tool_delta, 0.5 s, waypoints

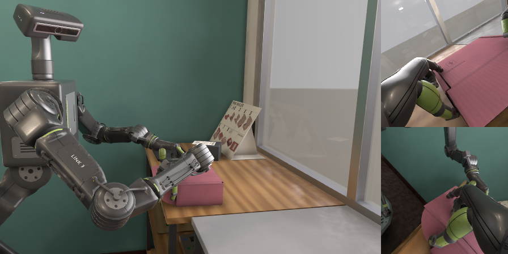R -76 386 1030, -21 93 32, -52 -38 77, 66, tips 18 -7 123, 15 104 124, 6 44 74, -10 41 66, -21 39 59. L -45 382 1235, 41 86 -31, -88 46 9, 63, tips 15 5 123, 16 -102 125, 6 -43 74, -10 -40 66, -21 -39 60. Base. Camera 444, 0 17 98, 100 -2 0

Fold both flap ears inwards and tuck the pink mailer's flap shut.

R499500506511498504496t498502500i500495501m500500500r500500500l500500499 L500502505496499498498t502500500i500504501m500500499r500500499l500500500 B500500500
